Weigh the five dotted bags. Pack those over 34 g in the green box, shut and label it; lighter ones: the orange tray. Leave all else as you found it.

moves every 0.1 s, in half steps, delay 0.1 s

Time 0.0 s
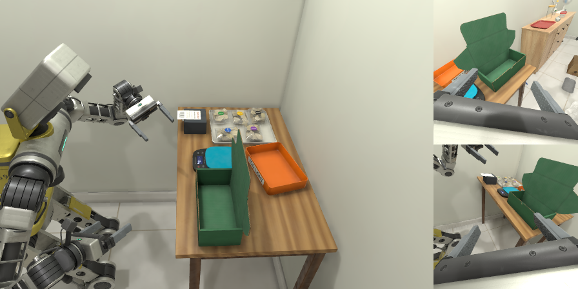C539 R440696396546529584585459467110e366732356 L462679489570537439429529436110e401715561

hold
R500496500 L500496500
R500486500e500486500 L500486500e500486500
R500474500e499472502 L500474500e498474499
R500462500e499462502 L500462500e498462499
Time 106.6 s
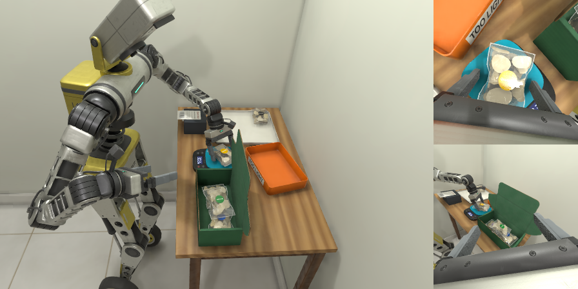C539 R474659414572529563569459440110e390695403 L525732518528590466423500436102e469689596

hold
hold
L500500500500500500467
hold
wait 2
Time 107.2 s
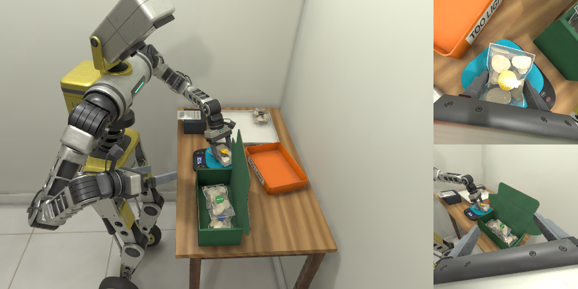C539 R474659414572529563569459440110e390695403 L525732518528590466423500436069e469689596

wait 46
L500500500500500500490
L500500500500500500490
L500500500500500500490
hold
hold
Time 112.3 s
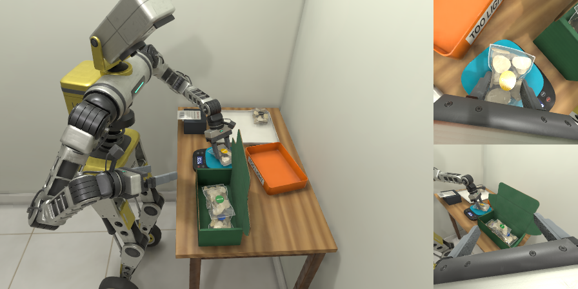C539 R474659414572529563569459440110e390695403 L525732518528590466423500436055e469689596

hold
L500486500
L500460500
L501446508498500499500
L503452527497500498500
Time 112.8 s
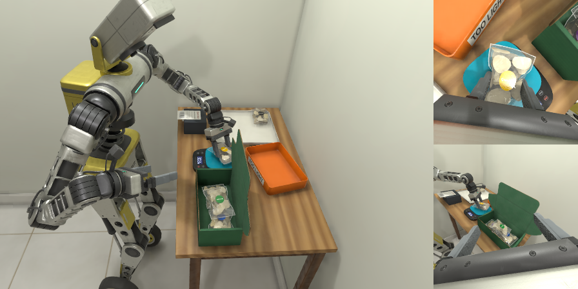C539 R474659414572529563569459440110e390695403 L525728518528590466423500436055e470688596

L521470533495500496500
L560488517494500495500
L590498497494496495500
L597494480495496496500
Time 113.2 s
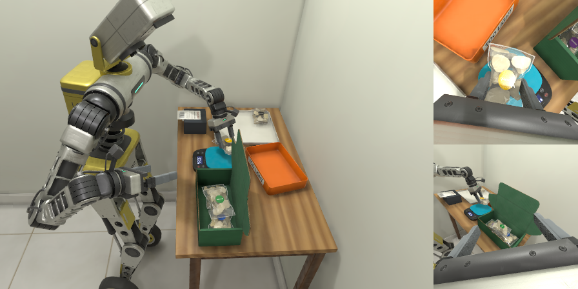C539 R474658414572529563569459440110e390695403 L531721522530588463423500436055e471684600

L594488467495496496500
L593484462495494496500
L591484458498492496500
L589486454500492497500
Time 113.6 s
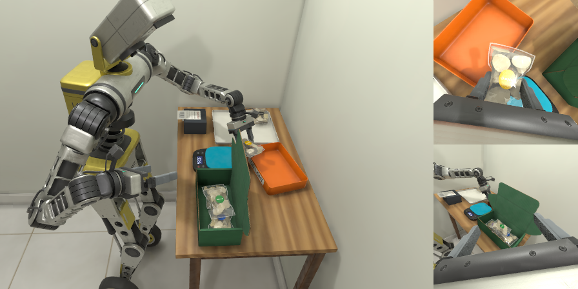C539 R474659414572529563569459440110e390695403 L552719516534586461425499434055e483686588

L586486447498490496500
L583488442498488496500e550490415
L577494443500488497500
L570506445500488497500
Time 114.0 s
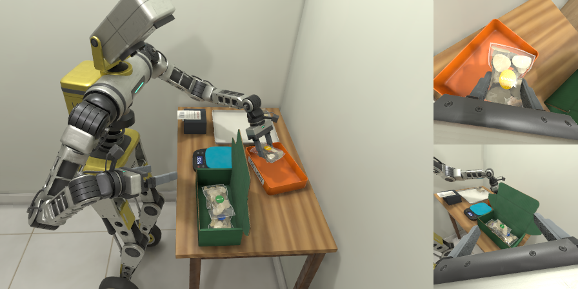C539 R474659414572530563569459440110e390695402 L571716505538584462430499428055e495684571

L557518457500490497500
L535530473
L517528487
L505516496
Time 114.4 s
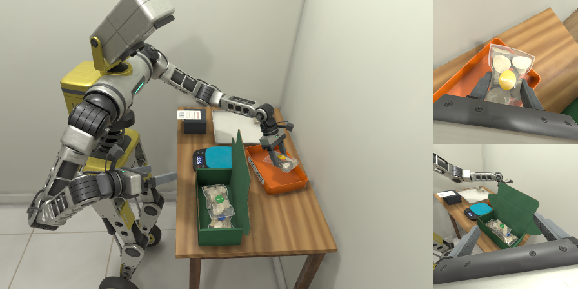C539 R474659414572529563569459440110e391695402 L583719496541584464435500424055e501680556

hold
L499500502500498500500
L500500500
hold
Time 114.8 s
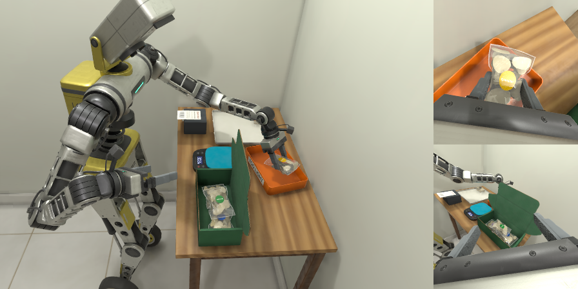C539 R474659414572529563569459440110e391695402 L583721495541584465435500424055e501680555

L500514500500502500500
L502542501500504500500
L502562501500504500500
L502562501
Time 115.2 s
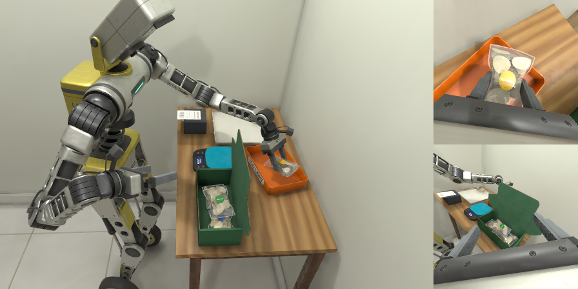C539 R474659414572529563569459440110e391695402 L584725495541584464434500425055e501681555

L500548500
L500530500
L500520500
L500518500
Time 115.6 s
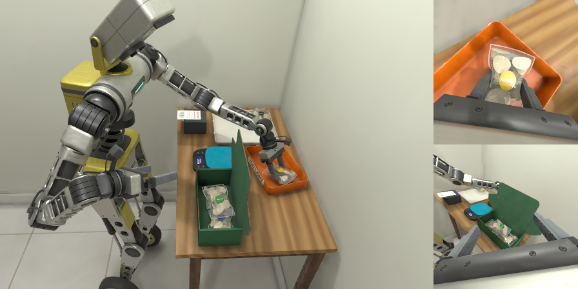C539 R474659414572529563569459440110e391695402 L584736496541584464434500425055e500683552

L500514500500500500532
L500506500
hold
hold
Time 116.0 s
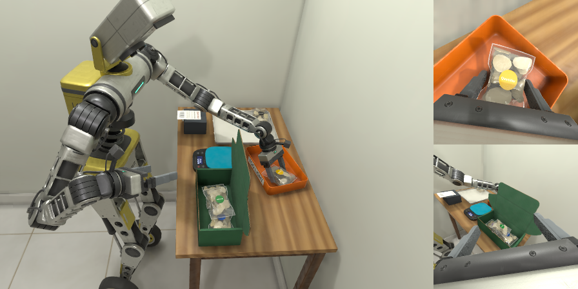C539 R474659414572529563569459440110e391695402 L584739495541584464434500425087e499683551

hold
hold
hold
L500462500
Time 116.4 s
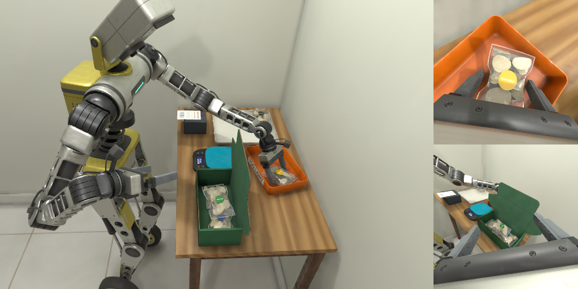C539 R474659414572529563569459440110e391695402 L584739495541584464434500425087e499683551

L500424503
L499408512500498500500e507488528
L498412526500496500500
L499438559498492499500
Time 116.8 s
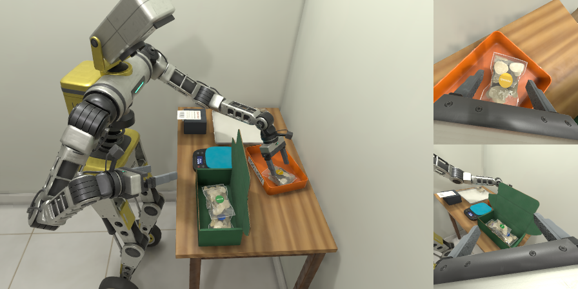C539 R474659414572529563569459440110e391695402 L584725497541584464434500425087e501681555

L498466590497488498500
L493490607498484499500
L495498608498482499500
L496500606498482499500
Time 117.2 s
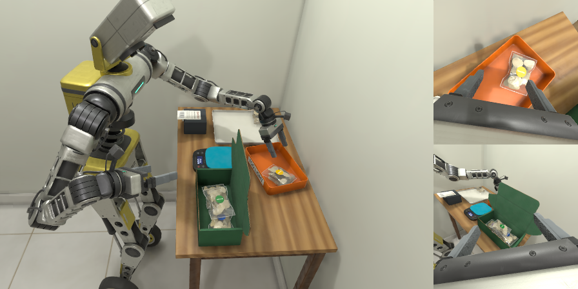C539 R474659414572529563569459440110e391695402 L583716514545583467441500419087e497682570

L495500608500480497500
L493500610500476497500e463504557
L493500610498472499500e463502550
L495500611500470500500
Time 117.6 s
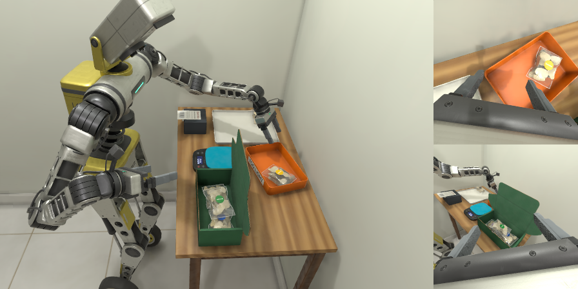C539 R474659414572529563569459440110e391695402 L582716538551582474455500411087e490682584

L495498611502470501500
L495496611502472501500
L495494608500474500523
L495492608500478500500
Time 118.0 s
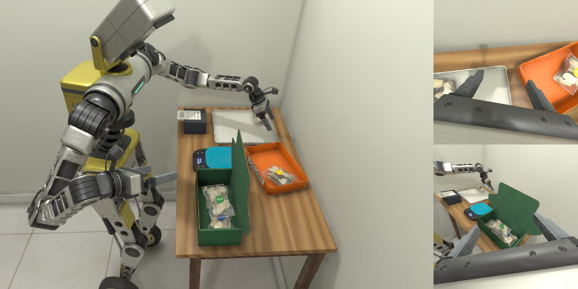C539 R474659414572529563569459440110e391695403 L581715562556582486475500403087e483680594

L495490608500480500500
L495488608500482500500
L493492607500482500500
L494500602500484500500
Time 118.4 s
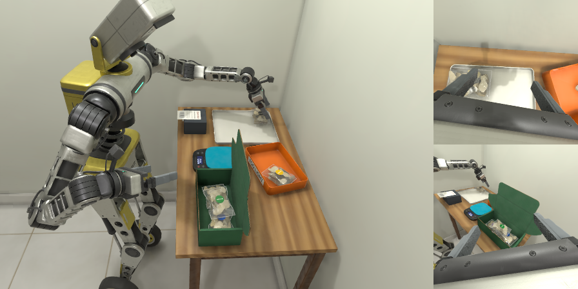C539 R474659414572529563569459440110e391695403 L579713586557582495491500400110e477675602

L495512591500486500500e489494512
L497522565500490500500
L498530536502494501500
L499520514
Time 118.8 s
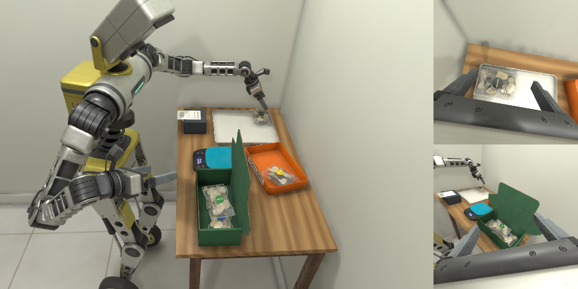C539 R474659414572529563569459440110e391695403 L578715605557582500501499400110e474673606

hold
L500500500
hold
L500504500
L497524498
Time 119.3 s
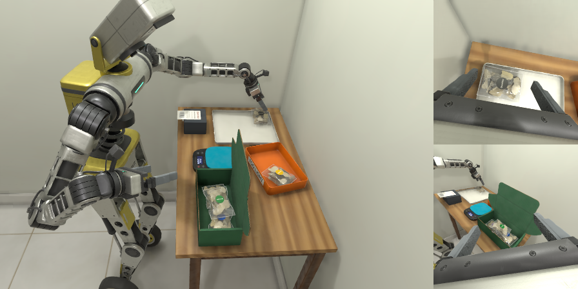C539 R474659414572529563569459440110e391695402 L578718607557582502502500400110e475674605

L494548498
L496560499
L497560500
L498550499
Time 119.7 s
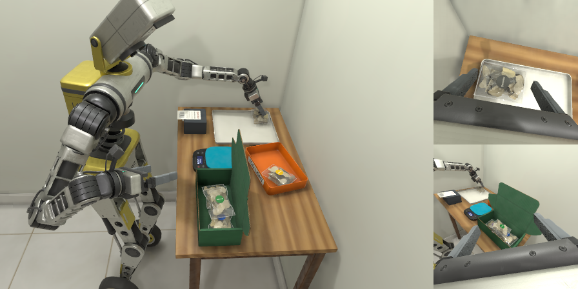C539 R474659414572529563569459440110e391695402 L577727607557582501502500400110e474677604

L500536500
L500524500
L500518500
L500516500
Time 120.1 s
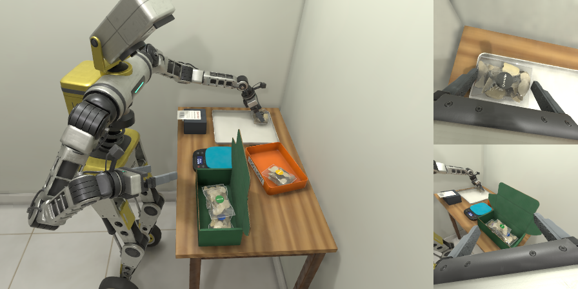C539 R474659414572529563569459440110e391695402 L577735607557582502502500400110e475680601

L498516499
L498512499
hold
hold
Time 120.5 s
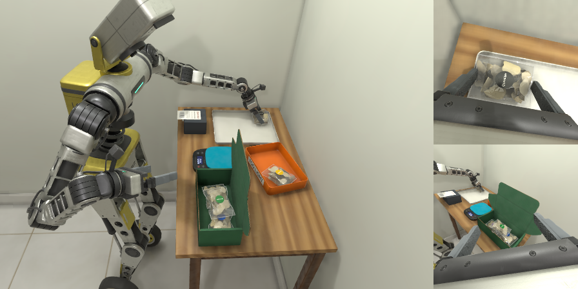C539 R474659414572529563569459440110e391695403 L577737607558582502502500400110e475680600

L500504500500500500490
L500504500500500500490
L500504500499500502490
L500502500499500502490
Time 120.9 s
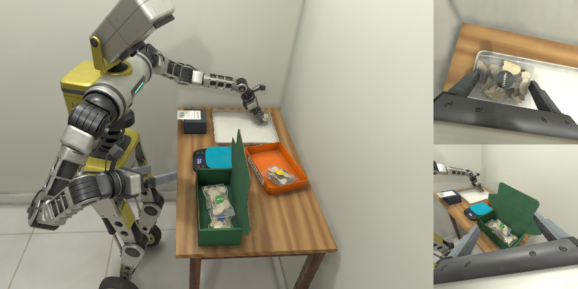C539 R474659414572529563569459440110e391695403 L577738607558582502502501400100e475680600

L500502500500500500490
L500502500500500500490
L500502500500500500493
hold
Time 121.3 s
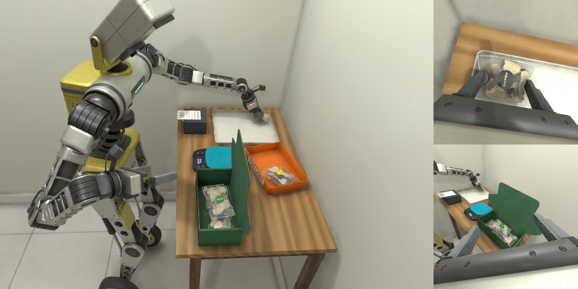C539 R474659414572529563569459440110e391695403 L577738607557582502502500400081e475680600

hold
hold
hold
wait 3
L500468500
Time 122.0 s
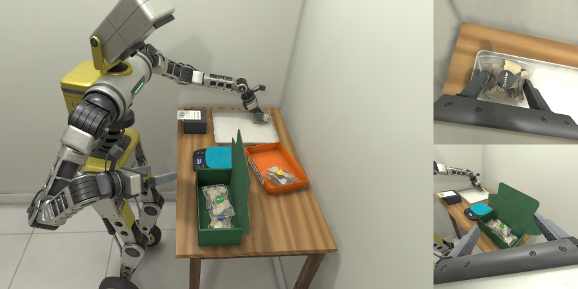C539 R474659414572529563569459440110e391695402 L577738607558582502502501400075e475681600

L500436497
L496414489498504499500
L487414473497510500500
L471446441500522500500e475486524
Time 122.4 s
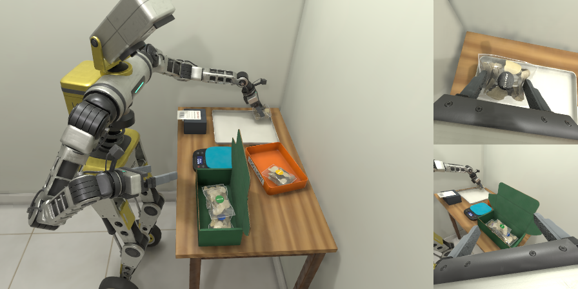C539 R474659414572529563569459440110e391695402 L577726606558582501501500400074e473676605

L458486412500532500500
L451510399500534500500
L449516400500534500500
L447520401499536502500
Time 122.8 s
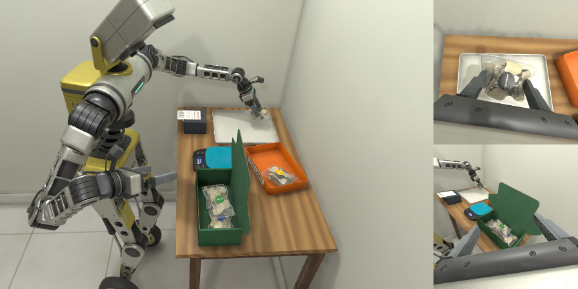C539 R474659414572529563569459440110e391695402 L568720589557582489481500402074e467675609

L447518401499534502500
L444514401500532500500
L443510403501532498500
L440506406501530498500
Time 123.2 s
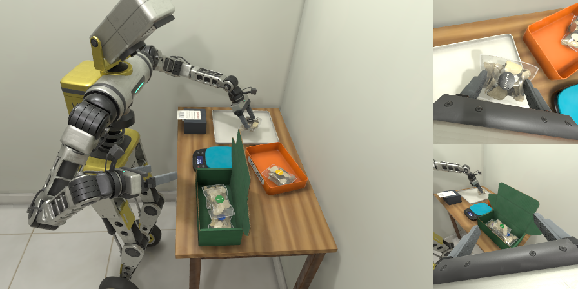C539 R474659414572529563569459440110e391695402 L556724567552582476457501410074e462676610

L440500406500526500500
L441494404499524502500
L441490404499522502500
L442486407498522499500
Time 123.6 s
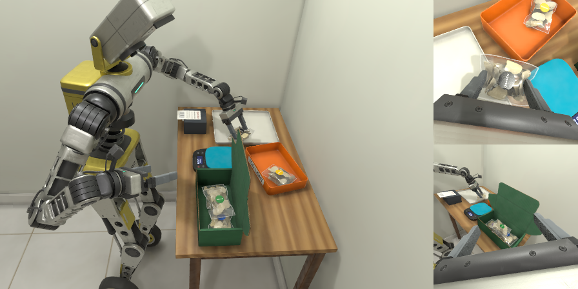C539 R474659414572529563569459440110e391695402 L543724547546582466439501421074e461678609

L442488407497522500500
L443502408499520502500
L450516416499518502500
L466526442499514502500
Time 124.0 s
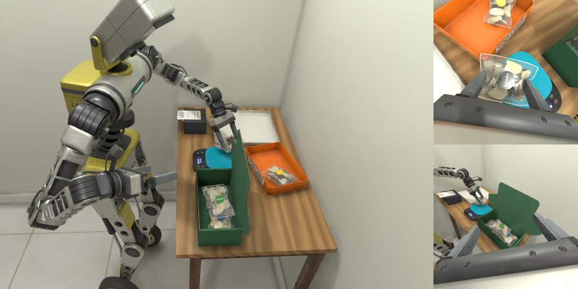C539 R474659414572529563569459440110e391695402 L530723526540582459427501431074e462685604

L481532469500508500500
L490528487
L496520495
L498516499
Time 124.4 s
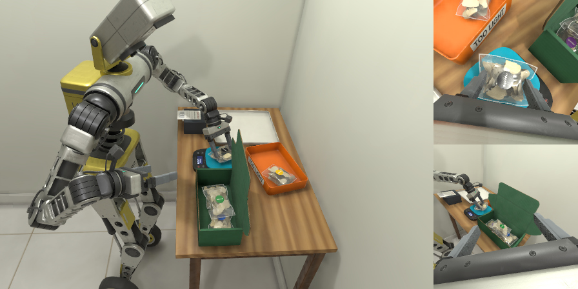C539 R474659414572529563569459440110e391695402 L525728517537582456423500436074e462690599

L500514500500502500535
L499510502
hold
hold
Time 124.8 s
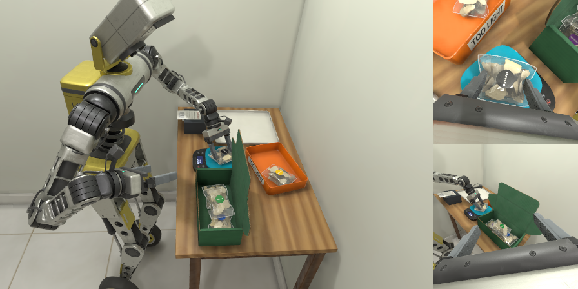C539 R474659414572529563569459440110e391695403 L525731517537581455422501437074e461690599

hold
hold
L500502500
hold
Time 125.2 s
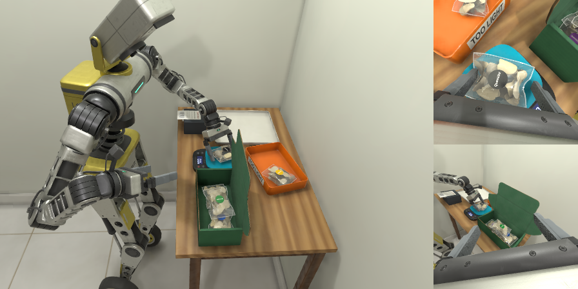C539 R474659414572529563569459440110e390695403 L525731517537582455422501437109e461690599

L500500500
L502486501
L502472501
L500462500
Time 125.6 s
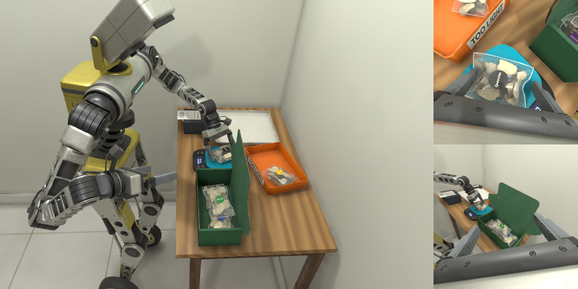C539 R474659414572529563569459440110e391695403 L525730517537582456422501437109e461690599

L500460500
L501468498
L501482498
L500492500
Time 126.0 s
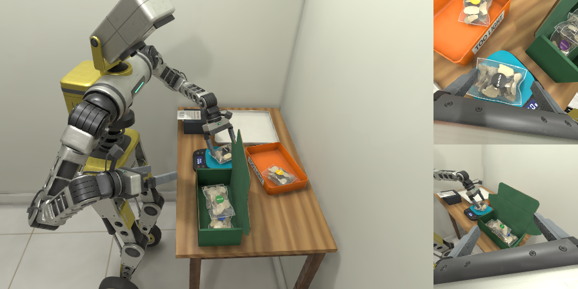C539 R474659414572529563569459440110e391695402 L525722517536582456422500437109e463688600

hold
L500500500
hold
hold
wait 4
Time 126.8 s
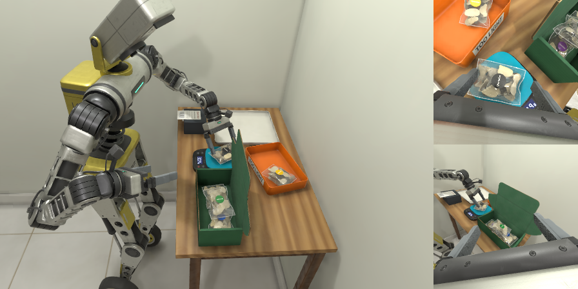C539 R474659414572529563569459440110e391695402 L525721517536582456422500437109e464688600

L510516507
L517530510
L511532508
L503526502
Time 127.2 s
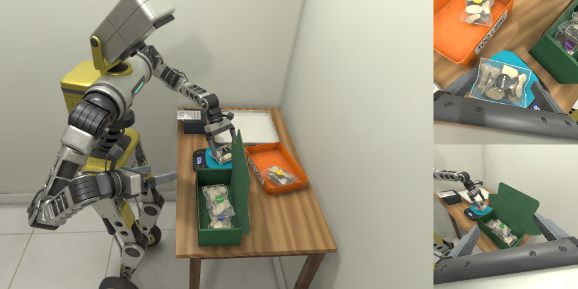C539 R474659414572529563569459440110e391695402 L527726518536582456422500437109e463688600

L500520500
L500516500
L500516500
L500514500
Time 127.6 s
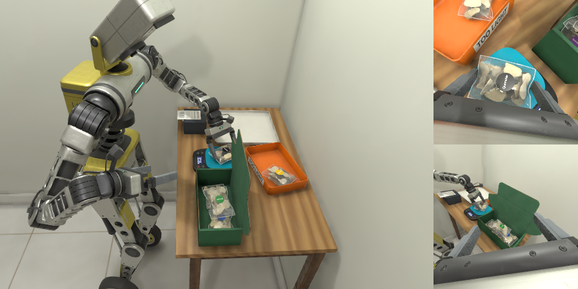C539 R474659414572529563569459440110e391695402 L527730519537582455422500437109e462689599

L500508500
hold
hold
L500502500500500500490
L500502500500500500490
